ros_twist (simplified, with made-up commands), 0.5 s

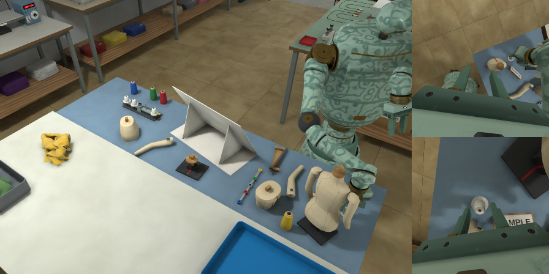R 589 -173 40, 0 1 -100, 1 -100 -1, 44. L 428 -2 311, 32 12 -94, 34 -94 0, 44. Base. Camera 1383 -769 1135, -75 1 -66, 2 100 0

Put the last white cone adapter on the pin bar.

right_twist: {linear: {x: 0.000, y: 0.000, z: -0.030}, angular: {x: 0.00, y: 0.00, z: 0.00}}
right_gripper: {position: 0.044}
left_twist: {linear: {x: 0.000, y: 0.000, z: 0.000}, angular: {x: 0.00, y: 0.00, z: 0.00}}
left_gripper: {position: 0.044}
cmd_vel: {linear: {x: 0.000, y: 0.000}, angular: {z: 0.000}}
